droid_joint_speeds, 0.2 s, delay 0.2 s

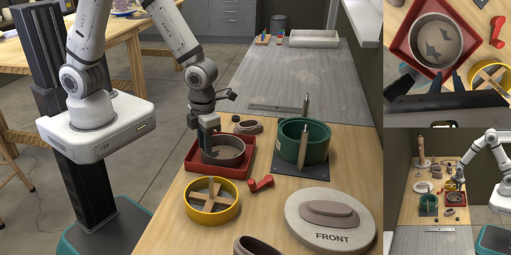R joints -15 24 124 1 32 -54, 471 110 87, 1 1 -100, 93 -37 0, 24. Torso joints 481. Base. Camera 960 -452 594, -60 62 -51, 75 66 -6

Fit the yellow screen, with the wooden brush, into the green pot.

[0.29, 0.13, -0.16, 0.01, 0.02, -0.30, 0.78, 0.000, 0.000, 0.000, 0.00]
